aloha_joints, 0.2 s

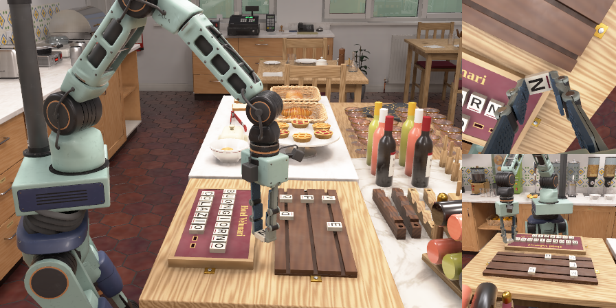R joints 39 35 4 101 -3 44 -56, 437 -294 78, 0 -1 -100, 40 -92 1, 35. Torso joints 403. Base. Camera 131 -1329 629, 21 92 -33, 97 -22 -1
[0.673, 0.609, 0.065, 1.765, -0.060, 0.766, -0.985, 0.25, 0.403, 0.000, 0.000, 0.000]

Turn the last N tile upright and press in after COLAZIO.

[0.592, 0.552, -0.037, 1.869, 0.027, 0.721, -0.633, 0.19, 0.403, 0.000, 0.000, 0.000]
